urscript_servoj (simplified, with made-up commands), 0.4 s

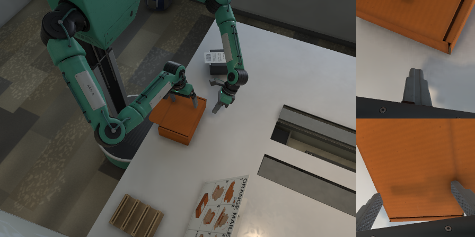R joints 55 29 -86 113 44 -88 -7, 476 -58 102, 22 1 -98, -98 -2 -22, 109. L joints 67 17 -97 65 108 -59 53, 612 0 47, -23 -46 -86, -34 86 -37, 0. Torso joints 864. Base. Camera 843 -705 1218, -27 43 -86, 87 49 -3
right: servoj([0.9677, 0.5046, -1.5089, 1.9795, 0.7734, -1.5311, -0.1267])
right: rq_move(2)
left: servoj([1.1690, 0.3047, -1.6970, 1.1287, 1.8874, -1.0217, 0.9290])
left: rq_move(255)
set_torso([0.864])
set_base([0.000, 0.000, 0.0000])

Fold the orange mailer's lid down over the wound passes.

right: servoj([0.9623, 0.5065, -1.5202, 1.9908, 0.7297, -1.5253, -0.1102])
right: rq_move(1)
left: servoj([1.1694, 0.3071, -1.6981, 1.1344, 1.8859, -1.0194, 0.9316])
set_torso([0.865])
set_base([0.000, 0.000, -0.0005])
